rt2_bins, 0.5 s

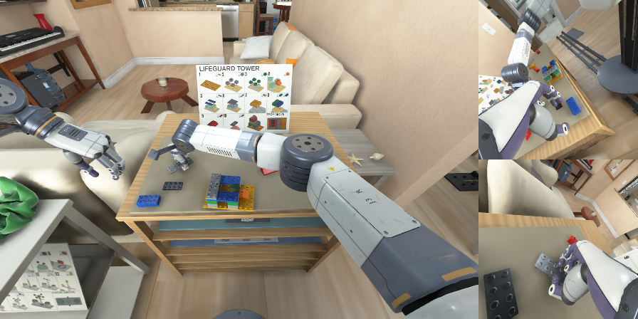R 608 226 15, 0 0 -100, 75 66 0, 8, tips 17 29 106, 18 62 108, 6 44 74, -10 41 65, -22 39 59. L 438 353 164, 0 0 -100, 0 100 0, 43, tips 15 -18 124, 24 -76 126, 7 -76 125, -10 -40 66, -21 -40 59. Base. Head 0 45. Camera 131 0 521, 71 0 -71, 0 -100 0

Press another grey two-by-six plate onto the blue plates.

0 128 128 128 128 128 128 245 128 129 128 128 127 128 128 128 125 127 128 126 128 127 127 128 128 128 128 128 128 142 128 128 128 128 128 128 128 128 128 128 128 128 128 128 128 128 128 128 128 128
